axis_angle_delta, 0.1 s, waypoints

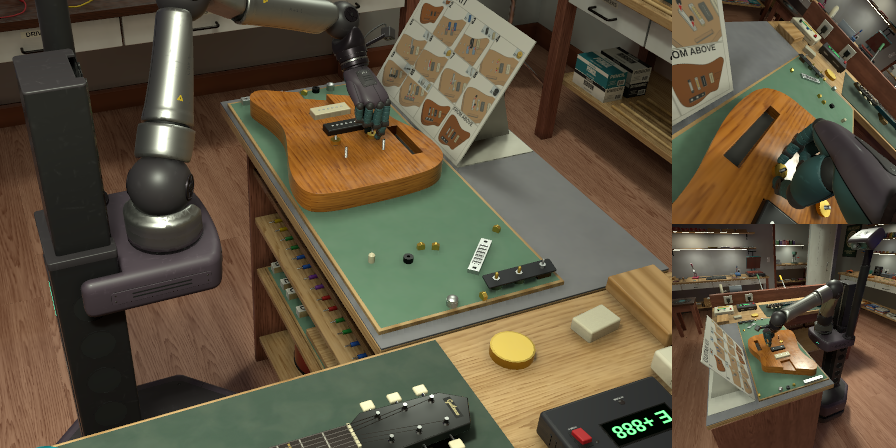R 538 115 928, 0 -1 -100, 14 -99 1, 6, tips 12 32 124, 16 61 125, 7 44 65, -10 41 57, -21 40 52. Base. Camera -184 -1321 1831, 33 74 -58, 92 -39 2

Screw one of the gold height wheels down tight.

position: -0.2 0.0 -0.1; rotation: 0.00 0.02 -1.00 8.4; gripper: 0.0; thumb: 0.6 1.8 -0.6; index: 0.2 -1.6 -0.6; middle: 0.0 0.0 -0.2; ring: 0.0 0.0 0.0; little: 0.0 0.1 -0.1
base: 0.0 0.0 0.0
